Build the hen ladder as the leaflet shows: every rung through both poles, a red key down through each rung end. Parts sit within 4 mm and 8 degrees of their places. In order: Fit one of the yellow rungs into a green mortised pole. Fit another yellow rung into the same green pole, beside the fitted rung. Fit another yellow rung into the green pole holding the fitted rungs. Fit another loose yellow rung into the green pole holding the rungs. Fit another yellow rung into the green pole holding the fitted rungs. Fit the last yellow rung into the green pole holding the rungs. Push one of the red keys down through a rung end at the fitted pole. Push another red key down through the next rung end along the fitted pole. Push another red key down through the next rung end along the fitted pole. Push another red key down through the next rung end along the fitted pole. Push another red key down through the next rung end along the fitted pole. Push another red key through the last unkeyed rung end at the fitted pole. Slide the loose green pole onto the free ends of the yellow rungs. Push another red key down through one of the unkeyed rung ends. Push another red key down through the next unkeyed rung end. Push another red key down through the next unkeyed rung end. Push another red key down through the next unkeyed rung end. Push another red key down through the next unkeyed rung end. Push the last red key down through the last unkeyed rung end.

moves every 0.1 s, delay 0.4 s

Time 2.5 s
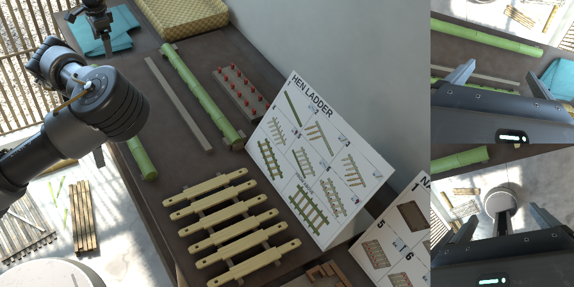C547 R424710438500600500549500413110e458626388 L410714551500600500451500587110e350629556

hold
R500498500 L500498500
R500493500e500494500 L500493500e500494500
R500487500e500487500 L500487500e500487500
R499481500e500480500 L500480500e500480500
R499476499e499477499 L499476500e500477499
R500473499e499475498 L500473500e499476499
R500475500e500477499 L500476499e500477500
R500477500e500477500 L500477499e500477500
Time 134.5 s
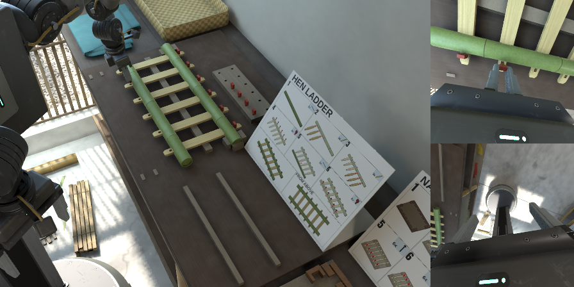C547 R427670349500600500453500412110e403585294 L422756564515599508546500411015e443635549

L500514500
L500510500
hold
hold
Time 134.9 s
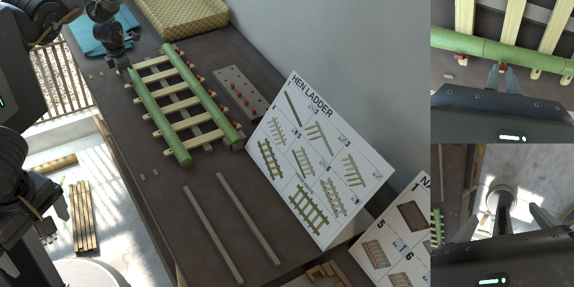C547 R427670349500600500453500412110e403585294 L422760564515599508546500411015e443639549

hold
L499500499500500500511
hold
hold
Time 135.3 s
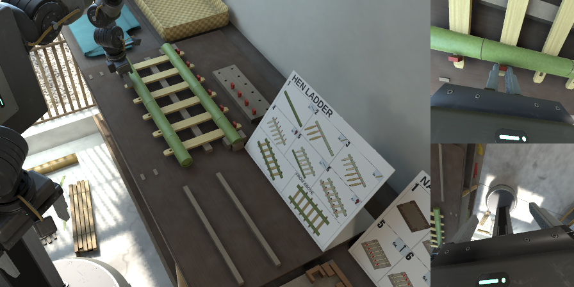C547 R427670348500600500453500412110e403585294 L422763564515598508546500411015e442641549

L500500500
L500498500
L500488500
L503478500
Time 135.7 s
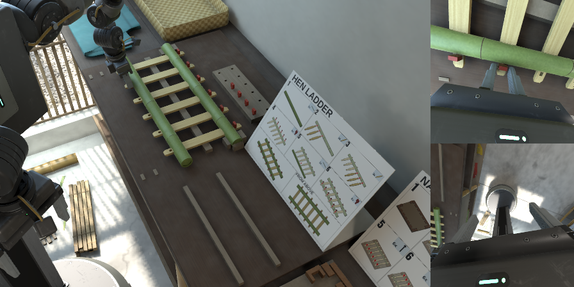C547 R427670349500600500453500412110e403585294 L422763564515598508546500411026e442641549

L515478500
L531486498
L544494497
L552498497
L555500497
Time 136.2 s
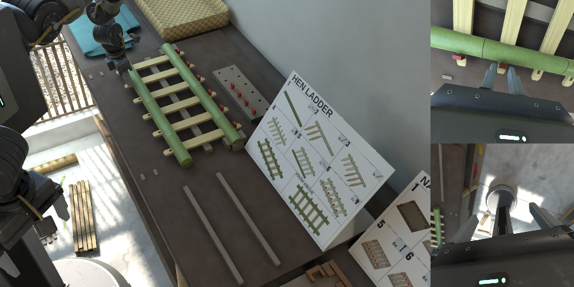C547 R427670349500600500453500412110e403585294 L423757564515598508547500411026e443634549

L556500497
L555501498
L555500498
L555501497
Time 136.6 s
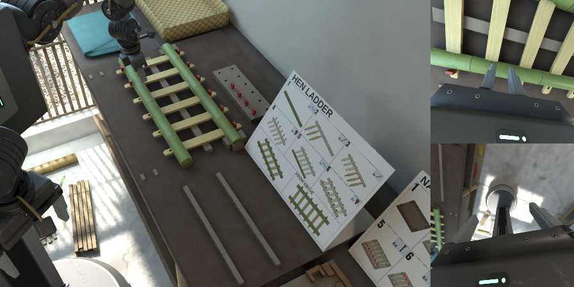C547 R427670348500600500453500412110e403585294 L441755563516598508546500411026e445625548

L555501497
L556501497
L555500497
L555500497
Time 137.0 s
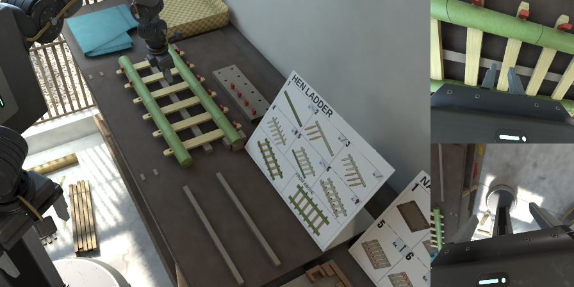C547 R427670349500600500453500412110e403585294 L464755563515598508546500411026e446625548

L554500497
L553501497
L551501497
L542501498
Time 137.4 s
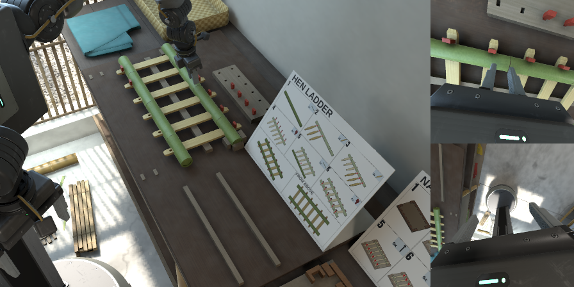C547 R427670349500600500453500412110e403585294 L487756562515598508546500411026e448632547

L530500498
L515500499
hold
hold
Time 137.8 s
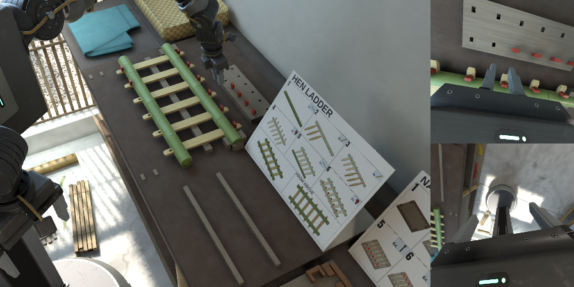C547 R427670349500600500453500412110e403585294 L509756561515599508546500411026e454646542

hold
L500500500
hold
L500504500
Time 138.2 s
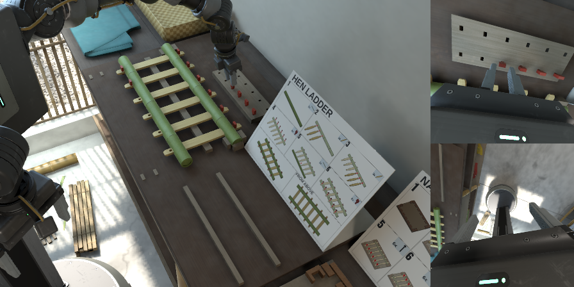C547 R427670348500600500453500412110e403585294 L514756560515598508546500411026e456649539

L499512500
L499516500
L500515500
L500509500
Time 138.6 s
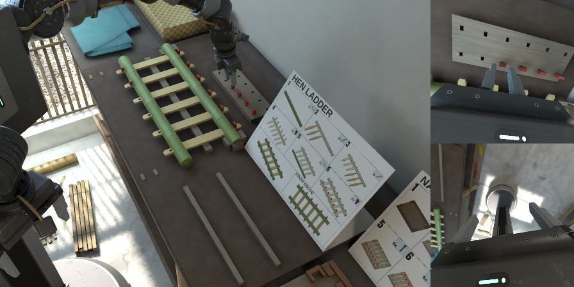C547 R427670349500600500453500412110e403585294 L514756561515598508546500411026e456650539

L500504500
hold
hold
L499500500500500500474
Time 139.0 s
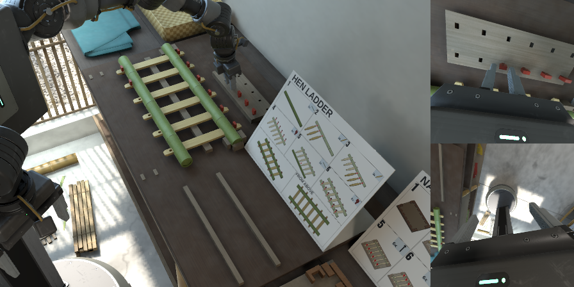C547 R427670349500600500453500412110e403585294 L514762561515598508546500411026e458655537

hold
L500500500
hold
L500493500
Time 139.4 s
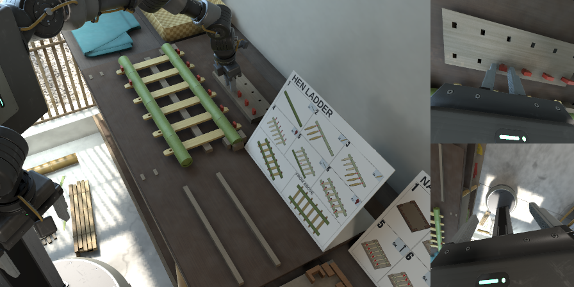C547 R427670348500600500453500412110e403585294 L514762560515598508546500411026e458655537

L500480500
L497471500
L492471498
L479480496
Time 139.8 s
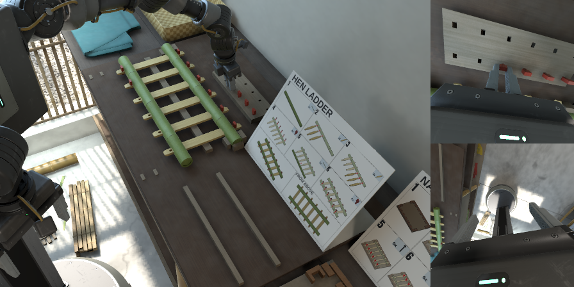C547 R427670349500600500453500412110e403585294 L514762561515598508546500411015e458654537

L464490493
L451497491
L446499489
L444500489e484470509
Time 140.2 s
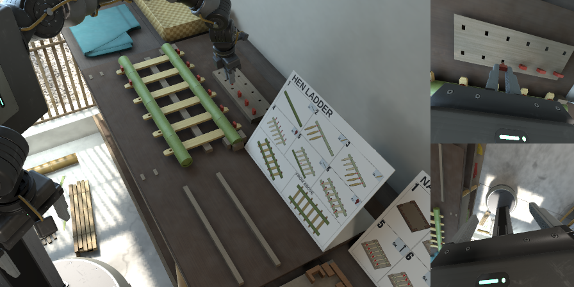C547 R427670349500600500453500412110e403585294 L512752560516598509546500411015e453642543

L445500489e487475506
L446500488e490480504
L444500489
L446500489
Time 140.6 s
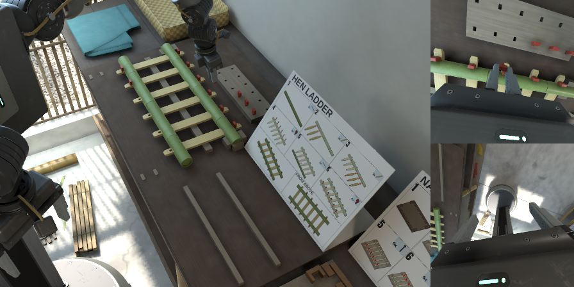C547 R427670349500600500453500412110e403585294 L493751556515598509546501411015e447628547

L447500490
L446500489
L445500489
L446501490
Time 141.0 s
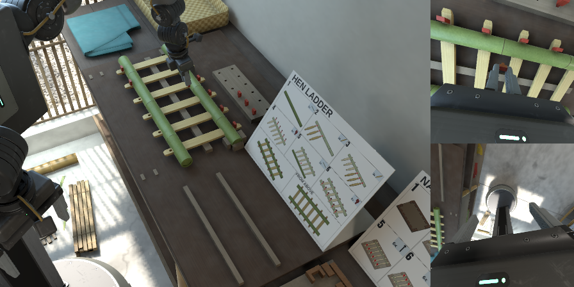C547 R427670349500600500453500412110e403585294 L470751551516598509547500411015e444620548

L447503490
L457507492
L473515495
L489516499
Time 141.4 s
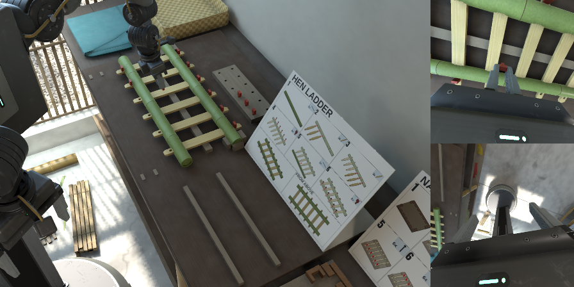C547 R427670348500600500453500412110e403585294 L448751547515598508547500411015e443620549

L497509500
hold
hold
hold
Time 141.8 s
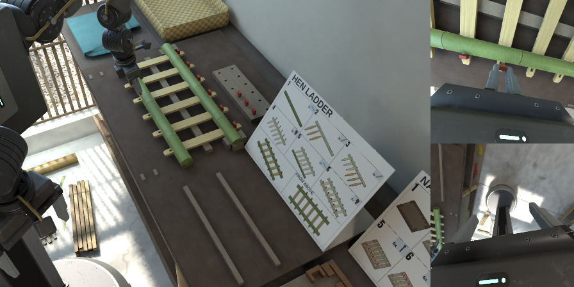C547 R427670348500600500453500412110e403585294 L433755544515598508546500411015e444628549

hold
L500503500
L501506500
L500508500
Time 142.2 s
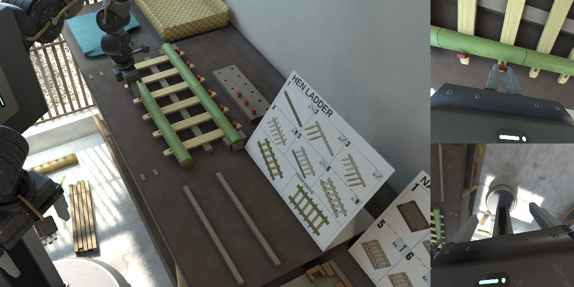C547 R427670348500600500453500412110e403585294 L433756544515598508546500411015e444628549

L500509500
L499513500
L500514500
L500510500
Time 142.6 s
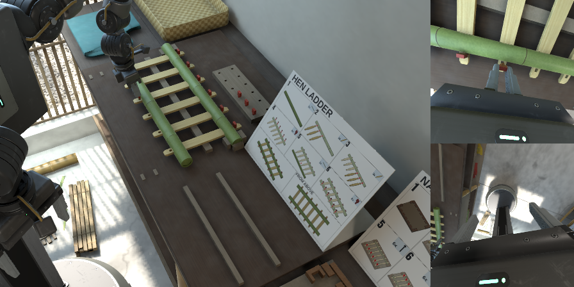C547 R427670349500600500453500412110e403585294 L433757544515598508546500411015e444630549

L500504500
hold
hold
L500501500500499500511
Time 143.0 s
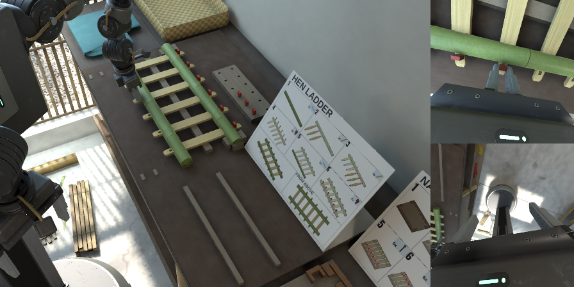C547 R427670348500600500453500412110e403585294 L433762544515598508546500411015e444635549

hold
hold
hold
L500493499
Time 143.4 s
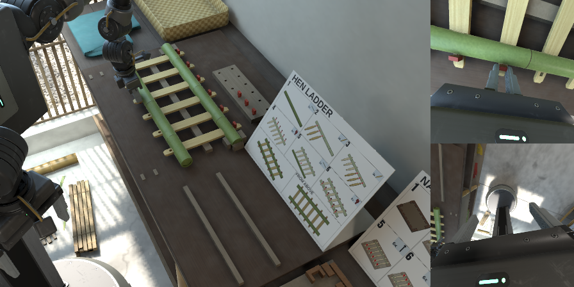C547 R427670348500600500453500412110e403585294 L433763544516598509547500412015e444635549

L500482499
L507477500
L521481501
L535489502
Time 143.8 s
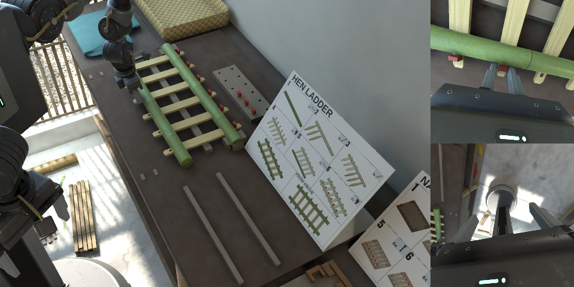C547 R427670349500600500453500412110e403585294 L433763544515598509547500412026e444636548

L546496502
L552500503
L554501503
L553501503
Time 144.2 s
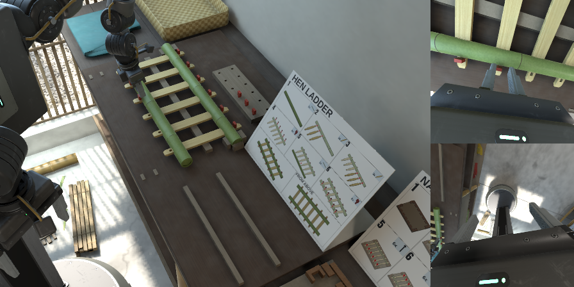C547 R426670348500600500453500412110e403585294 L440755545516598509547500412026e444625549

L552500502
L552500502
L553500502500501500500
L553501503
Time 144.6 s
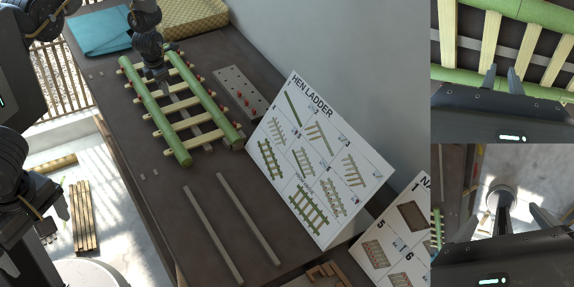C547 R427670349500600500453500412110e403585294 L459755546515598508547500412026e444623548

L552501503
L552501502
L552500502
L552500502
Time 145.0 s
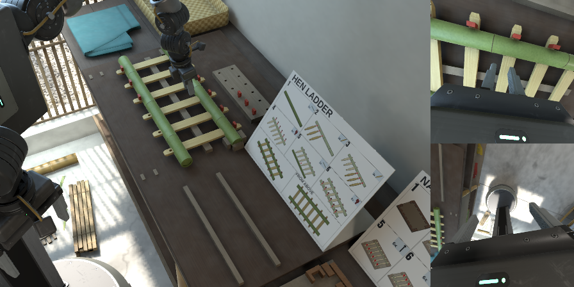C547 R427670348500600500453500412110e403585294 L483755547515598508546500411026e447630547

L551500502
L544501502
L534501502
L521500501
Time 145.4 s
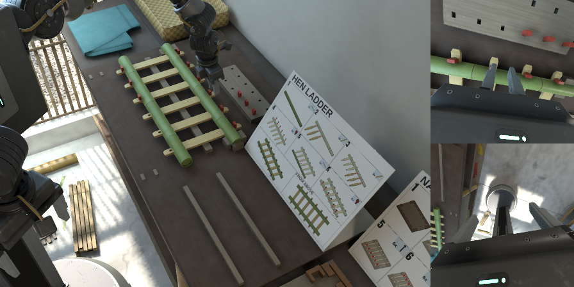C547 R427670349500600500453500412110e403585294 L505756549515599508546500411026e453641544

L509499500
hold
hold
hold
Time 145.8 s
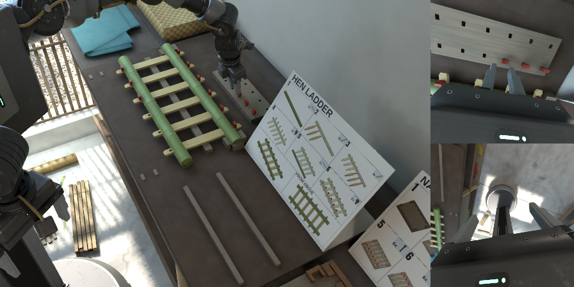C547 R427670349500600500453500412110e403585294 L519756549515599508546500411026e458649538

L500508500
L500516500
L500518500
L500513500
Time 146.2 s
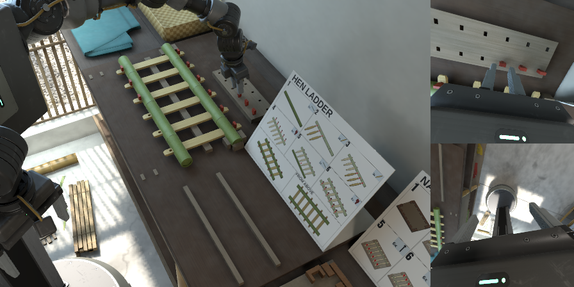C547 R427670349500600500453500412110e403585294 L520756549515598508546500411026e460651536

Le503502497
L499502500
hold
L499500499500500500474
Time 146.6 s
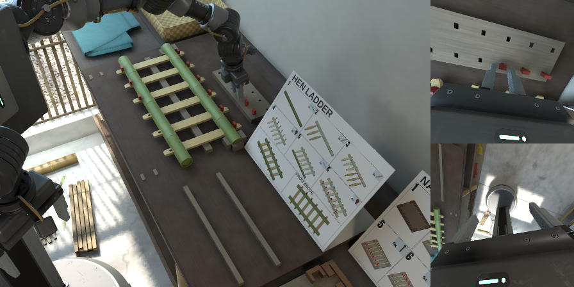C547 R427670349500600500453500412110e403585294 L520762550515598508546500411026e461656534

hold
hold
hold
hold
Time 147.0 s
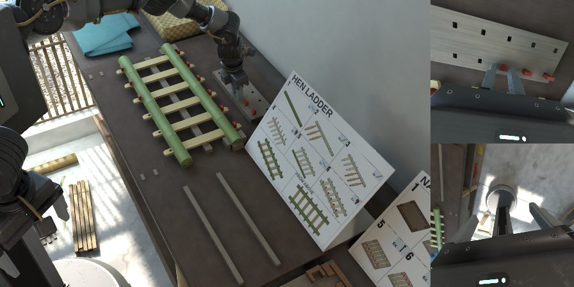C547 R427670348500600500453500412110e403585294 L520763549515598508546500411026e461655534

hold
L500497500
L500487500
L499475500
L495471499
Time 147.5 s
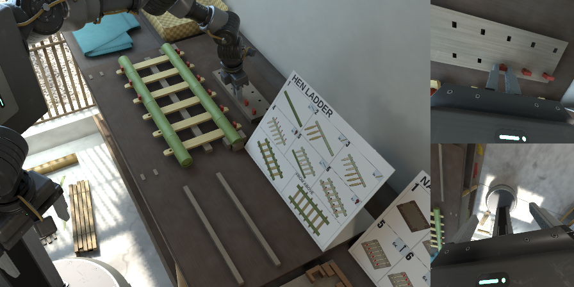C547 R427670349500600500453500412110e403585294 L520763549515598508546500411015e461655534

L489475496
L474485492
L459494487
L449499484
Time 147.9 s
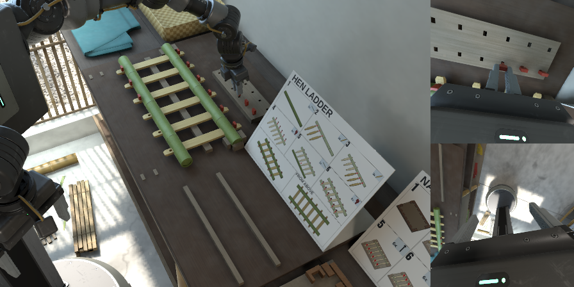C547 R427670349500600500453500412110e403585294 L520755549516598509546500411015e459649537

L447499483
L447499484
L448500483
L448501483
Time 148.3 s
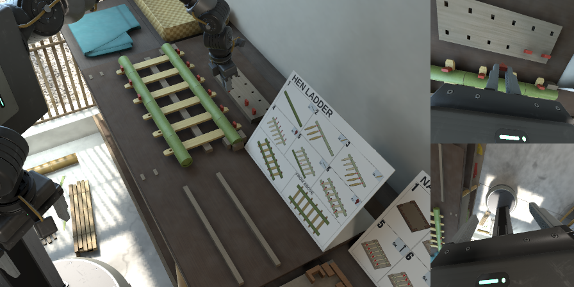C547 R427670349500600500453500412110e403585294 L505751545516598509546501411015e452637544

L449501483
L448500484
L448500484
L448500484
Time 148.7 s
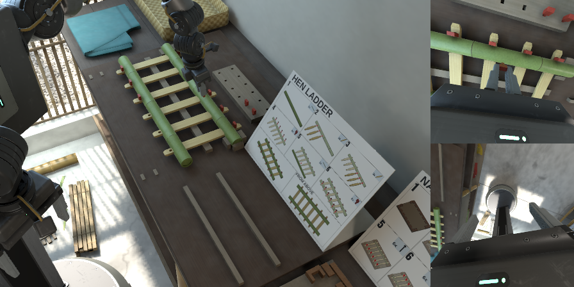C547 R427670348500600500453500412110e403585294 L484751538516598509546500411015e446627548

L449500483
L451501484
L454504486
L468511490
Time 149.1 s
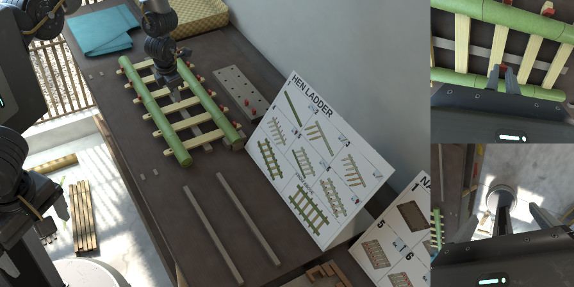C547 R427670349500600500453500412110e403585294 L463751531516598508546500411015e444623548

L482517495
L494513499
hold
L500500500
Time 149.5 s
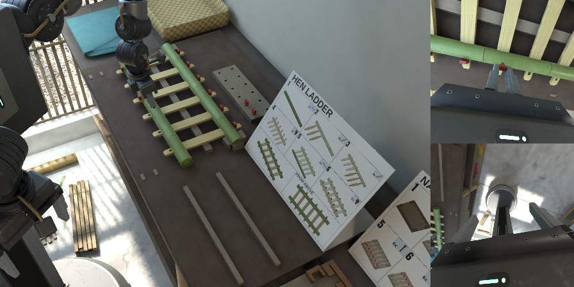C547 R427670348500600500453500412110e403585294 L445752525516598508546500411015e445626548

hold
L499500499
L500502499
L501505499
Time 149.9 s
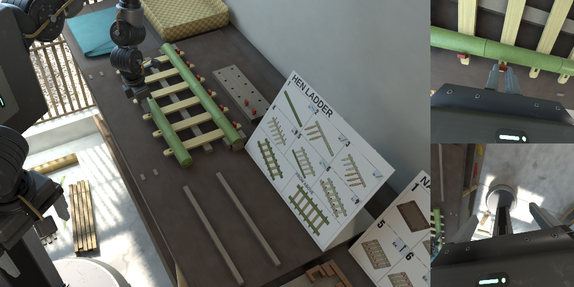C547 R427670349500600500453500412110e403585294 L443756524515598508546500411015e445630548

L501508500
L500510500
L499513500
L499514500
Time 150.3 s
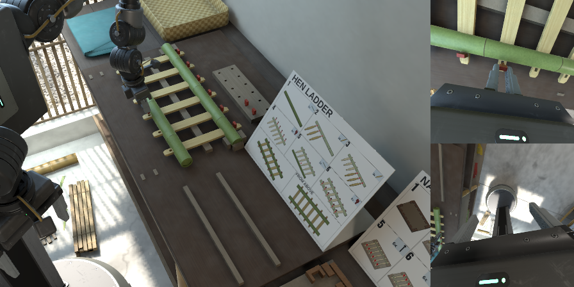C547 R427670348500600500453500412110e403585294 L443757524515598508546500411015e445631548

L500510500
hold
hold
hold
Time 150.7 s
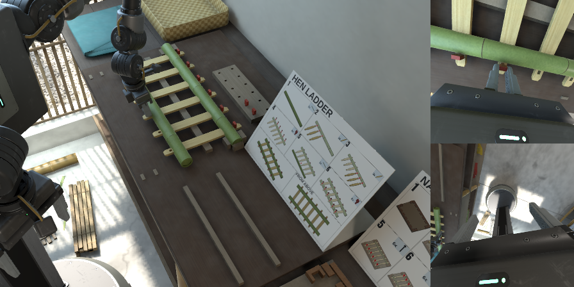C547 R427670348500600500453500412110e403585294 L443762524515598508546500411015e446636548

L500500500500500500511
hold
hold
hold
L499494500
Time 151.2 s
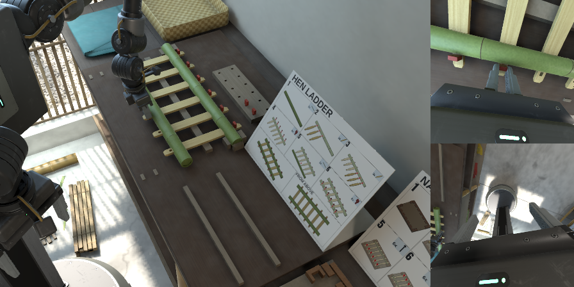C547 R427670348500600500453500412110e403585294 L443763524515598508546500411015e446637547

L499483500
L508477501
L524481503
L540490506
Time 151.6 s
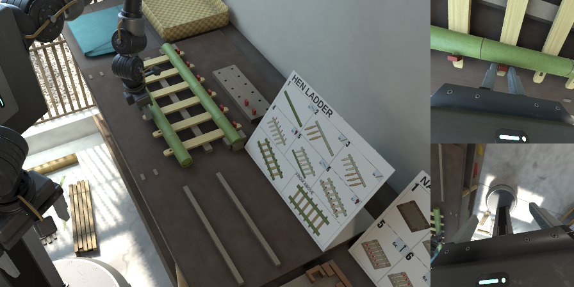C547 R427670349500600500453500412110e403585294 L443763524515598508546500411026e446637547

L550497508
L555500509
L557501509
L557501509
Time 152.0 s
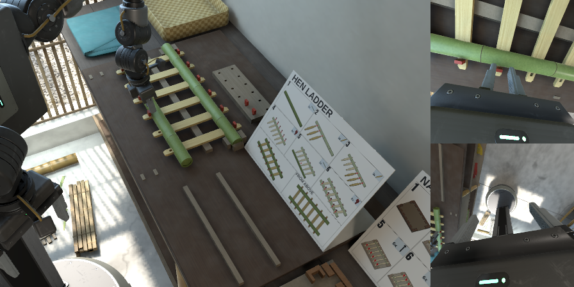C547 R426670348500600500453500412110e403585294 L452755525516598508546500411026e445628548

L556500509
L555500508
L556500509
L557501509
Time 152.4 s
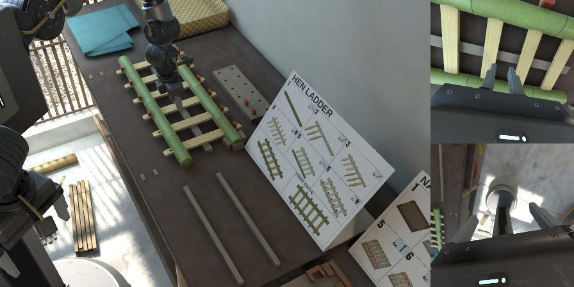C547 R427670349500600500453500412110e403585294 L475755530515598508546500411026e447630547

L557501509
L555501509
L554501509e524526478
L548500508
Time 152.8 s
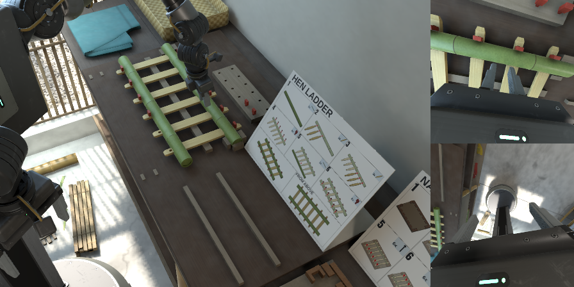C547 R427670348500600500453500412110e403585294 L498755534515599508546500411026e452638544

L540499505
L524500504
L511500502
hold
